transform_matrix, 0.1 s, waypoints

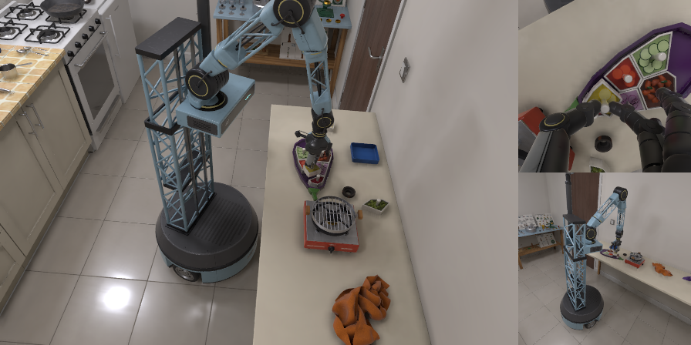R 537 71 108, 1 5 -100, 13 99 5, 9, tips 0 -17 175, 30 95 176, 0 15 177, -30 95 176. Base. Camera 732 -1133 1278, -24 65 -72, 92 40 5
matrix: -0.992 0.128 0.007 0.537 0.128 0.990 0.052 0.071 0.000 0.053 -0.999 0.108; gripper: 0.009; thumb: 0.000 -0.017 0.175; index: 0.030 0.095 0.176; middle: 0.000 0.015 0.177; ring: -0.030 0.095 0.176
base: 0.000 0.000 0.000

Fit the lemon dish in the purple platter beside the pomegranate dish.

matrix: -0.990 0.142 0.004 0.537 0.142 0.989 0.048 0.071 0.003 0.048 -0.999 0.097; gripper: 0.000; thumb: 0.000 0.002 0.166; index: 0.030 0.094 0.176; middle: 0.000 -0.016 0.161
